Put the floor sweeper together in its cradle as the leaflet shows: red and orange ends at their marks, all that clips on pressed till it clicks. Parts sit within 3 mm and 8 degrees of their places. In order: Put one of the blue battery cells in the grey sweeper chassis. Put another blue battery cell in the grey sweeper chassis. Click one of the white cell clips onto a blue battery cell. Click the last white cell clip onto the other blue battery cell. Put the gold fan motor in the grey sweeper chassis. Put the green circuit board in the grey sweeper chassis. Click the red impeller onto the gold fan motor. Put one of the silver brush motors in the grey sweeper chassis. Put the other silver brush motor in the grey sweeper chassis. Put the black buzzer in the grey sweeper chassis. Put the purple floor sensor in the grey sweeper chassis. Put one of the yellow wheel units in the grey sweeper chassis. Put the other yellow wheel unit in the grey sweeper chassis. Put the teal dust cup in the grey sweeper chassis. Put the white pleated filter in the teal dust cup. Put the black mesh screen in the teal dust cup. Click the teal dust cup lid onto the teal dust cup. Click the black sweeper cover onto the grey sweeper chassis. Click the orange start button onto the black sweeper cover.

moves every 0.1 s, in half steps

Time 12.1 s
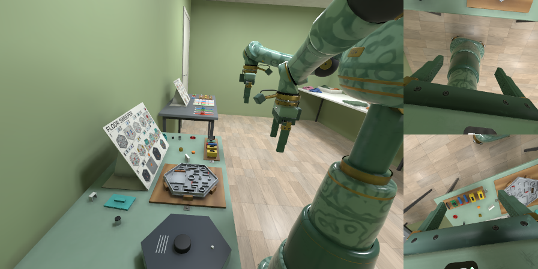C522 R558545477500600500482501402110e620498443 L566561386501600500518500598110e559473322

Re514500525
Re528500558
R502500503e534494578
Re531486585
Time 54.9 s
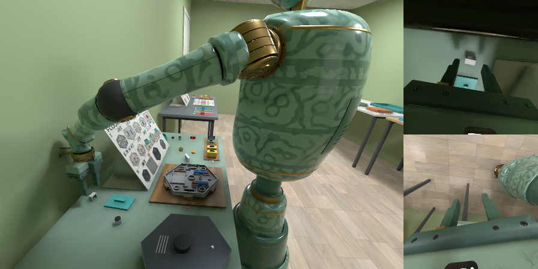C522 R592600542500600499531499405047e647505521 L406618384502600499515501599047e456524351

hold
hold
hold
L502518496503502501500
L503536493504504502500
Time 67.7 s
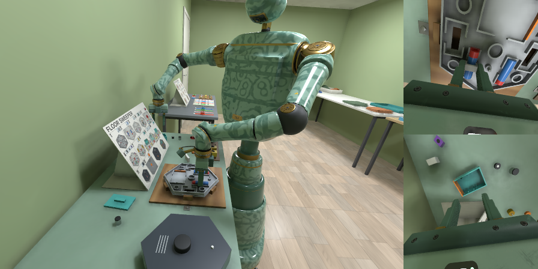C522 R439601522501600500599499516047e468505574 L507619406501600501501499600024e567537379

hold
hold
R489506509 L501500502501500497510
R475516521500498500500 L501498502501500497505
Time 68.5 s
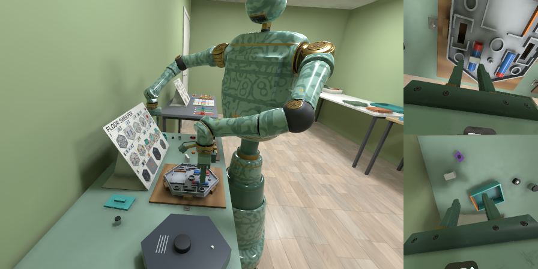C522 R425610532502600501598498519047e466509571 L510612403502600501500499600029e569533375

R440538547501496502500 L553456446500492500500
R450530540 L561458439500492500500
R463522531501498502500 L557464441500490500500
R475514521 L548470449500492500500
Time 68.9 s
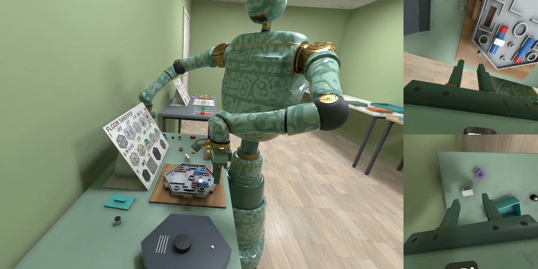C522 R415616540501600501598498521047e464514566 L522603391501600501493499600029e583527365

R486508512 L537478462500494500500
L525486476
L512492490
hold
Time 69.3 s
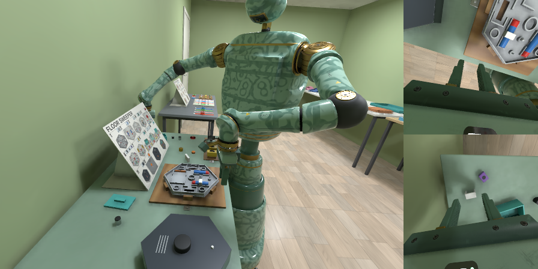C522 R414617541501600501598499521047e464516565 L526601386501600501491499600029e590524361

L500500500
hold
R500502500
R500518500498498501500
R502536499
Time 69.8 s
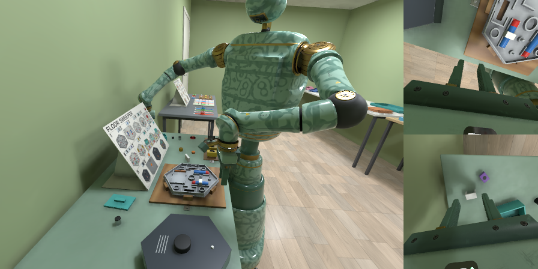C522 R414618541501600501598499522047e464517564 L526601386501600501491499600029e590524361

R502540499498500501500
R500532500
R500516500
R502506499
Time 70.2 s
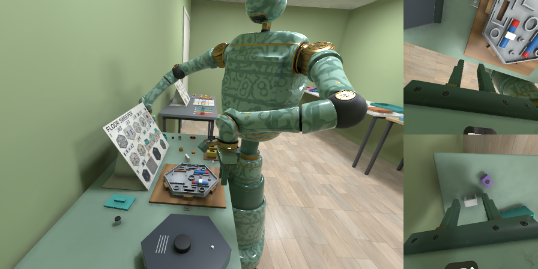C522 R414625541501600500598499522047e464521561 L526601386501600501491499600029e590524361

hold
hold
R501498502500500500460
R501498502500500500460
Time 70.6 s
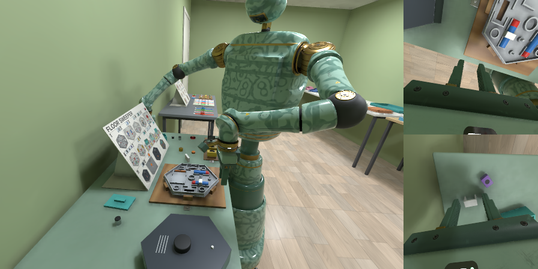C522 R414625541500600500598500522035e464522561 L526601386501600501491499600029e590524361

R500498500500500500465
hold
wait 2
R500496500
R501480502
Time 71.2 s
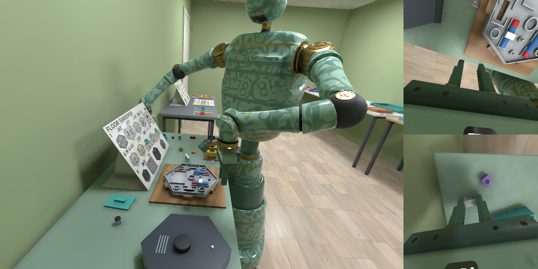C522 R414625541500600500598500522024e464521561 L526601386501600501491499600029e590524361

R502458503
R506432506
R512414514
R530418538
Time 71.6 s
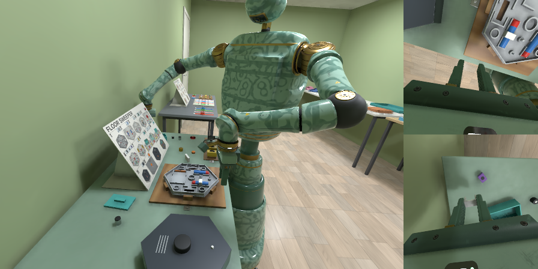C522 R415612542500600500598500522024e465512569 L526601386501600501491499600029e590524361

R550434551499496498500
R574464518499486498500
R588488471499478498500
R586500430501472497500
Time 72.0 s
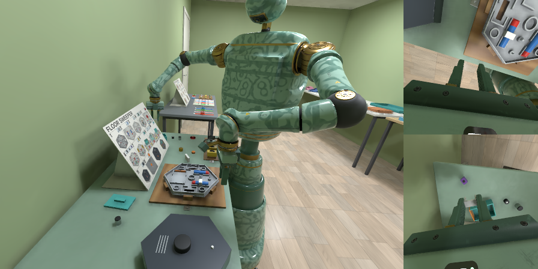C522 R430603545499600500595501531024e472501580 L526601386501600501491499600029e590524361

R573502407501470497500
R568502396499470498500
R566500397499470498500
R567500394500470500500e473530463
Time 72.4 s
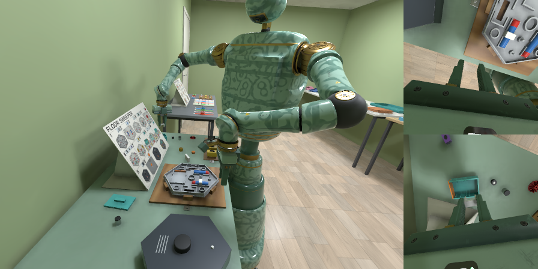C522 R445603524501600500586500552024e470505577 L526601386501600501491499600029e590524361

R565500395500470500500e469534453
R566498397500470500500e469538446 L502500499
R566500397501470497500
R566500397499470498500
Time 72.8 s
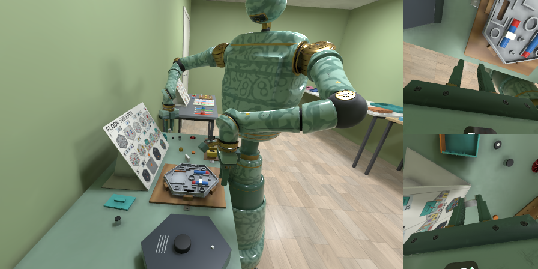C522 R459603502501600500572499570024e463513565 L526601386501600501491499600029e590524361

R568500399500470500500
R566498397500470500500
R566498397500470500500
R566500400500470500500
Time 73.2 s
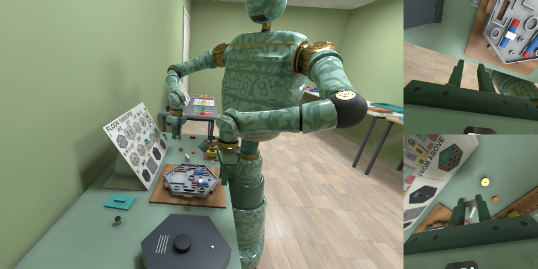C522 R473603479501600501554499584024e458523545 L526601386501600501491499600029e590524361

R565498398500472500500
R566498397500472500500
R566498397500470500500
R566500400500470500500
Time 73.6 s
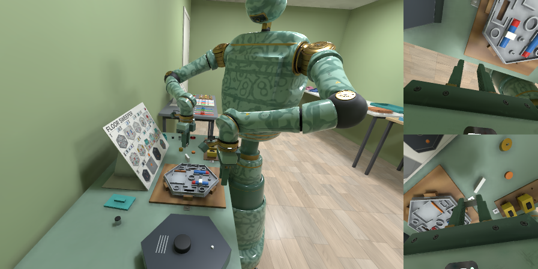C522 R487603457501600502534498594024e459531521 L526601386501600501491499600029e590524361

R568502399497470499500
R565508398497470499500
R563514402498472501500
R554526417498476501500
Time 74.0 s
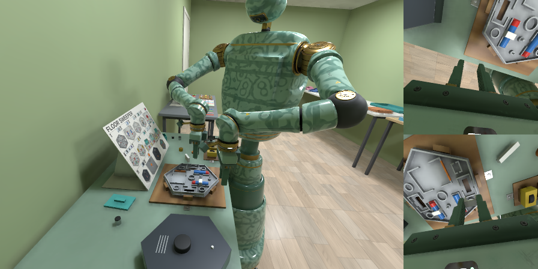C522 R502605435501600502512498599024e468535496 L526601386501600501491499600029e590524361

R541538438498482501500
R524540463497488499500
R512536485
R502520496
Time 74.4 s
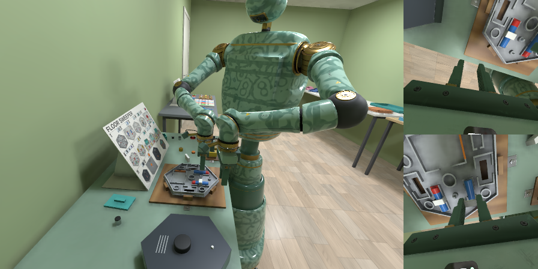C522 R508613426501600501503499600024e476539487 L526601386501600501491499600029e590524361

R498506501500500500500
hold
hold
hold
hold
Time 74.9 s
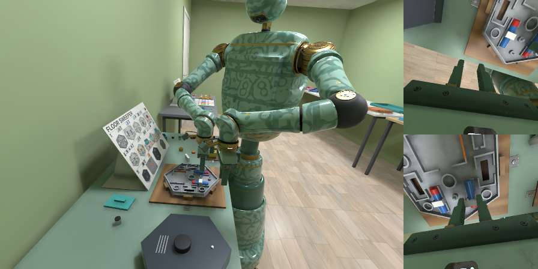C522 R508614426501600501503499600024e477540488 L526601386501600501491499600029e590524361

R498508504
R495516503499502503500
R495516503
R497510502498500501500
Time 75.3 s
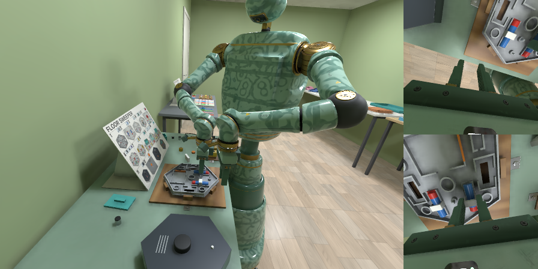C522 R507617426500600501503499600024e477541488 L526601386501600501491499600029e590524361

R501506502
hold
hold
R503502501
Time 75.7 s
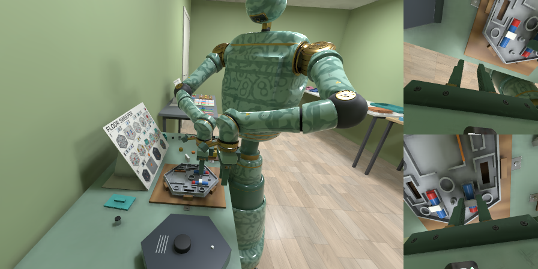C522 R507617426500600500503500600024e478541488 L526601386501600501491499600029e590524361

R501508502
R498514501
R498510501
hold
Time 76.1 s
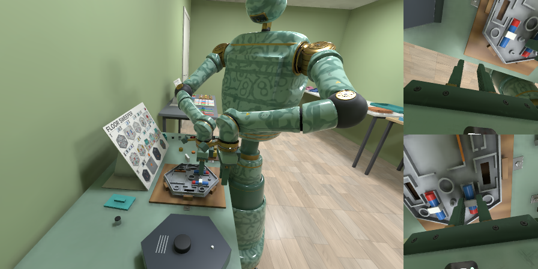C522 R507619426500600500503500600024e478542488 L526601386501600501491499600029e590524361

hold
R500510500
R500514500
R500518500
R500518500
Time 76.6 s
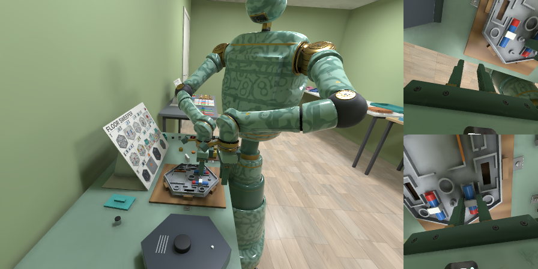C522 R507619426500600500503500600024e478542488 L526601386501600501491499600029e590524361

hold
hold
R498510501
R499502503
R500498500
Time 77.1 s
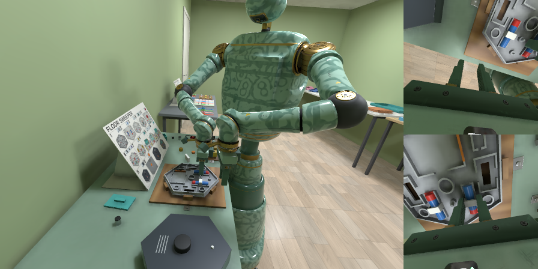C522 R507619426500600500503500600024e478542489 L526601386501600501491499600029e590524361

R500494500
hold
hold
hold
R500500500
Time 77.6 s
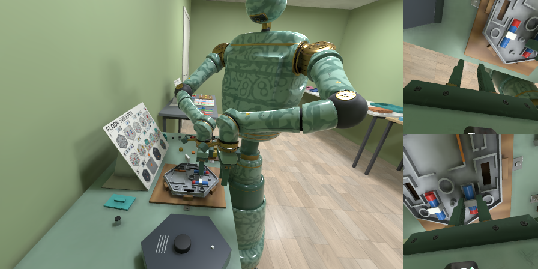C522 R507618426500600501503499600024e478542488 L526601386501600501491499600029e590524361

R501504502
R501504502
hold
hold
R500502500501500502510 L500500500500498500517
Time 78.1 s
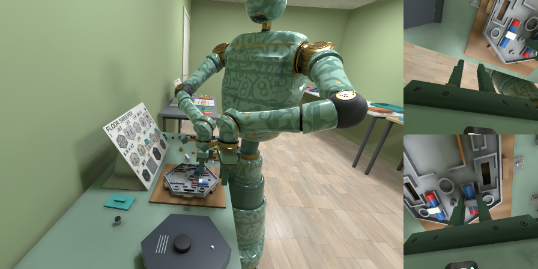C522 R507619426500600500503500600024e478542489 L526601386501600501491499600029e590524361

R500502500501500502505
L500498500500500500500
hold
R499492503
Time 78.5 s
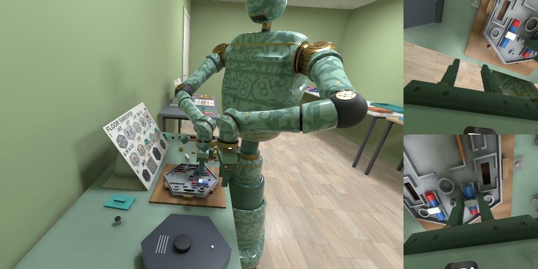C522 R507619426500600501503499600029e478542488 L526601386501600501491499600046e590524361

R499474506
R491460520500492500500 L491502508
R483454547500478500500 L476508518
R470454572500468500500 L455514534
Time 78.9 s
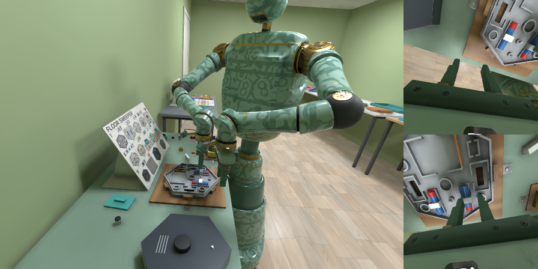C522 R505611431499600500496500600029e472538493 L524602388501600501490499600046e587525362

R463456589502462499500 L435520547
R464462591502462499500 L421526559
R468468583502464499500 L409530566
R475476564502472499500 L410528563
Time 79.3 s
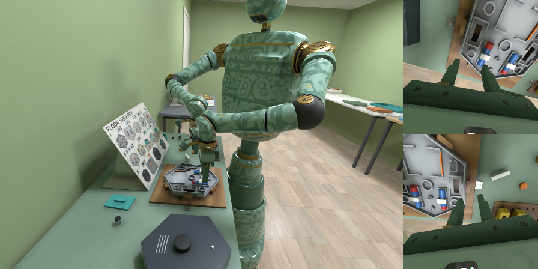C522 R497603449500600499469500595029e461532510 L507607399502600501491499600046e570530372

R483484547503480501500 L420524557
R490490528503488501500 L439518545
L457512533
R499498503502498499500 L474508519
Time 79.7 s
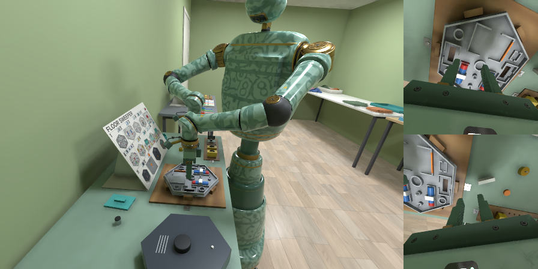C522 R495600456500600500460500592029e459530516 L493612409502600501490499600046e556533385

hold
hold
R502500499
hold
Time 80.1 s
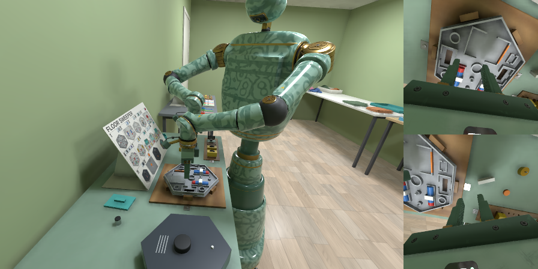C522 R495600456500600501459499591029e459530516 L492612410501600501491499600046e555533387

B500500498
B499501491
B498502481
B498503470
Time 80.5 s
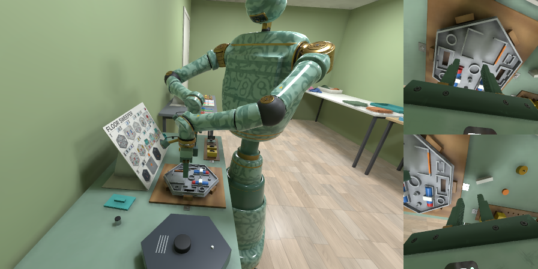C522 R495600458500600501462499592029e460530519 L490612412501600501493499600046e553533387

B497505460
B496506451
B496507443
B496508436
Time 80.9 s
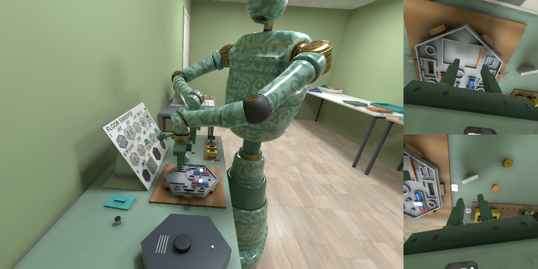C522 R494600468500600501476499597029e469530534 L483612424501600501508499600046e542533390

B495508430
B495508426
B495509422
B494510420
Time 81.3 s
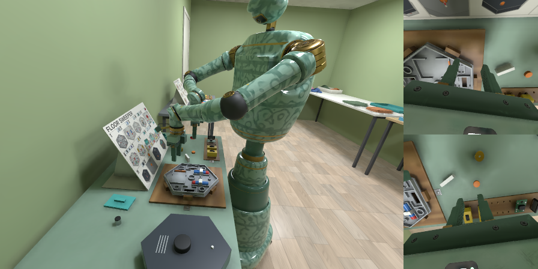C522 R496600483500600501494499600029e486530554 L477612441501600500527499596046e526533398

B494510420
B495509421
B495509424
B495509428
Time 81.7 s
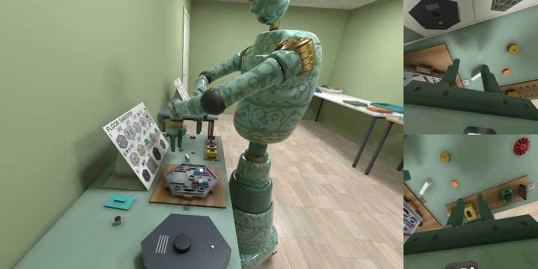C522 R503600501501600500521499598029e510530571 L474612466501600500551499586046e511533410

B495508434
B495507440
B496506448
B497505457
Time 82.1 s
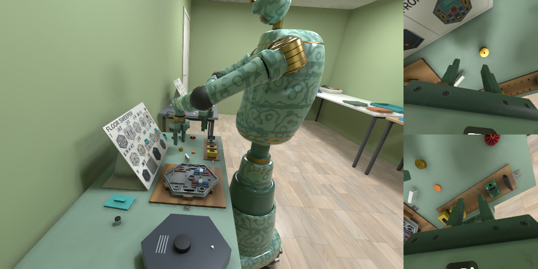C522 R511600512501600500539499592029e530530580 L476612483501600500566499575046e502533421

B498504466
B498502476
B499501487
hold
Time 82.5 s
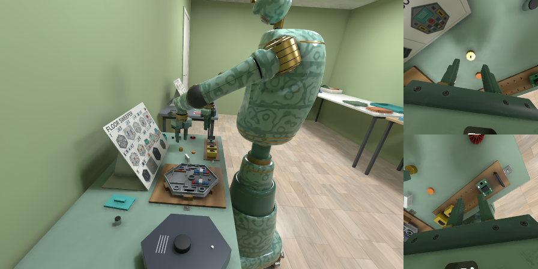C522 R514600517501600500545499589029e539530583 L477612490501600500572499570046e499533426

hold
hold
hold
hold
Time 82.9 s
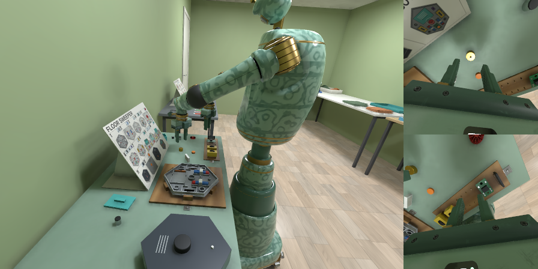C522 R514600517501600500546499589029e539530582 L477612490501600500572499570046e499533426

R510516508500486500513 L500516500
R519536518500468500500 L500534500
R529554529500454500500 L502546499
R534560533500448500500 L502548499
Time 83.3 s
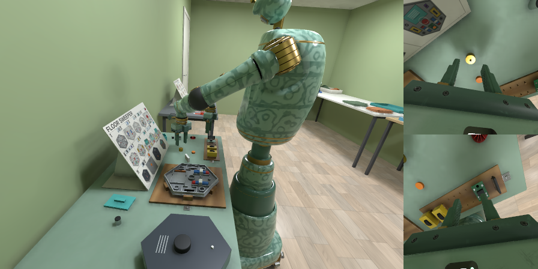C522 R518607520501600500526499596042e543532585 L477619490501600500572499570046e501536428

R529550526500454500500 L502540499499500503500
R519536518500468500500 L502528499
R509518511500484500500 L500514500
L500504500
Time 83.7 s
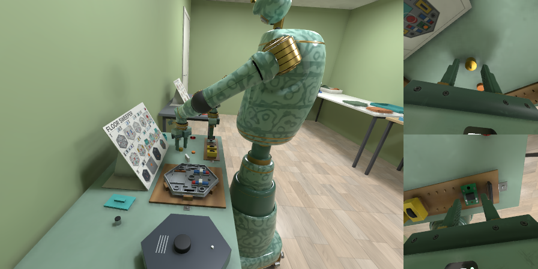C522 R522616525501600500501500600042e548535587 L477625490500600499572500570046e503539431

hold
hold
hold
L500500500500500500460
L500500500500500500460
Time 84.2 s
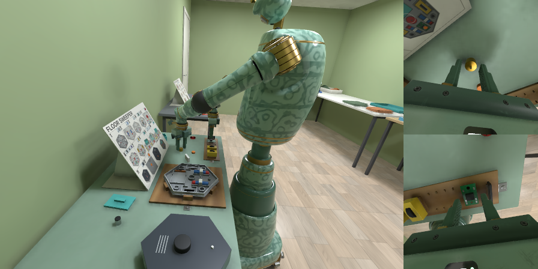C522 R522616525501600500501500600042e548535587 L477625490500600499572500570024e503539431

L501498502500500500463
hold
hold
hold
L501496497
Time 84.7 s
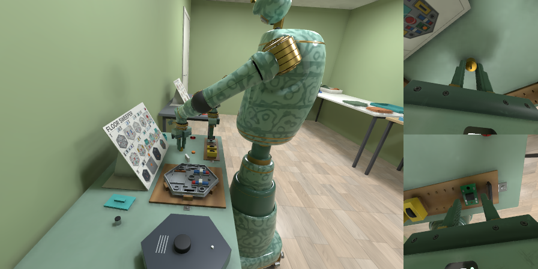C522 R522616525501600500502500600042e548535587 L477625490500600499572500570022e504539431

L501480497
L503462493
L509448473
L514442448
